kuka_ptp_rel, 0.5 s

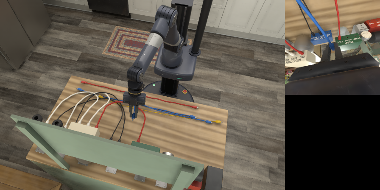R joints 14 32 72 16 46 -29, 654 -101 234, 53 7 -84, -13 99 0, 16. Torso joints 578. Base. Camera 1177 99 1288, -52 -15 -84, -26 97 -1

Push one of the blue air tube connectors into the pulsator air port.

PTP_REL {A1 0.43, A2 12.74, A3 -0.46, A4 -0.43, A5 -13.08, A6 2.61}
GRIP(0.0)
